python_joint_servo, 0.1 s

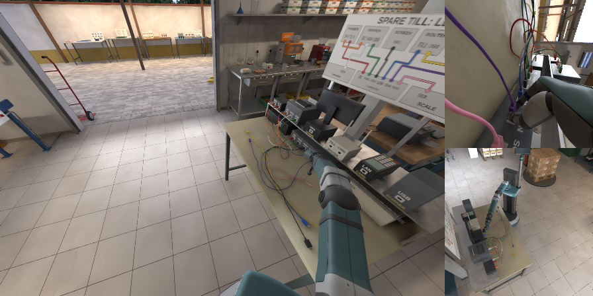R joints -6 77 42 2 -62, 913 69 55, 60 -47 -64, 63 78 2, 0, tips 18 33 124, 16 58 126, 6 38 70. Torso joints 657. Base. Head 32 42. Camera 9 219 765, 63 40 -67, 54 -84 0
arm.servo_j([-0.107, 1.338, 0.726, 0.033, -1.085])
arm.gripper.move(0.000)
arm.move_thumb(0.018, 0.033, 0.124)
arm.move_index(0.016, 0.058, 0.126)
arm.move_middle(0.006, 0.038, 0.070)
torso.move(0.657)
base.move(0.000, 0.000, 0.000)
head.move(0.565, 0.734)

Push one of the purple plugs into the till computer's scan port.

arm.servo_j([-0.091, 1.387, 0.618, 0.115, -1.098])
arm.move_thumb(0.020, 0.060, 0.113)
arm.move_index(0.021, 0.033, 0.114)
arm.move_middle(0.005, 0.038, 0.070)
